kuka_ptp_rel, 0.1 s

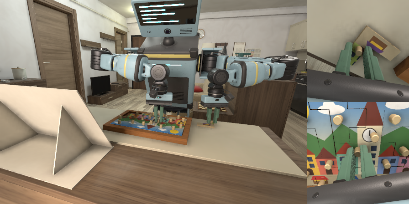R joints 123 9 -98 98 -90 82 -101, 446 25 48, 0 -1 -100, 17 -99 1, 11. L joints 118 67 -98 140 -100 84 93, 346 263 32, 0 0 -100, 33 -94 0, 21. Torso joints 344. Base. Camera 1049 166 296, -93 -26 -26, -27 96 2

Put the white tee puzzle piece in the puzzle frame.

R: GRIP(25.7)
L: GRIP(0.0)
